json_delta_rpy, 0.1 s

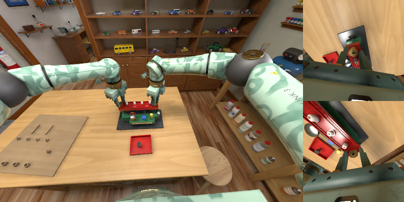R 531 -55 171, -1 0 -100, 85 -53 -1, 34. L 534 144 170, -1 0 -100, 85 -52 -1, 34. Base. Camera 129 -5 591, 69 -5 -72, -7 -100 0

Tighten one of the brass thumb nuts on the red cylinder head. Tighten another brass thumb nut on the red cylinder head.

{"right": {"position": {"x": 0.1, "y": 0.5, "z": 0.5}, "rotation": {"roll": 0.1, "pitch": 0.1, "yaw": 1.4}, "grip": 0.00}, "left": {"position": {"x": 0.6, "y": 0.4, "z": 0.3}, "rotation": {"roll": 0.0, "pitch": 0.1, "yaw": 1.1}, "grip": 0.00}}
